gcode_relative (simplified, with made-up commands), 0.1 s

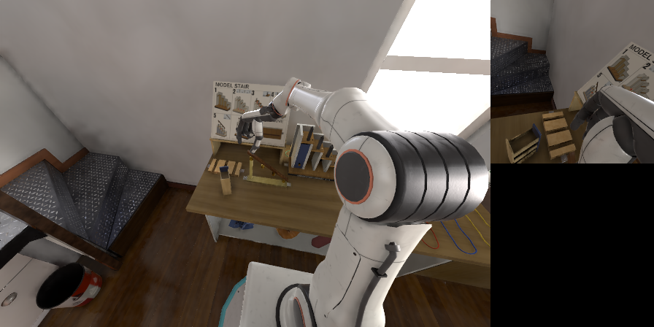R 583 269 256, -22 18 -96, 64 76 -1, 42, tips 22 22 177, 21 110 178, 9 62 105, -14 57 94, -30 55 84. Base. Camera 21 171 718, 69 12 -71, 18 -98 0

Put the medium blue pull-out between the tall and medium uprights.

G91 G1 X-4.4 Y13.7 Z-2.4 A0.0 B-0.2 C6.3 S42.7
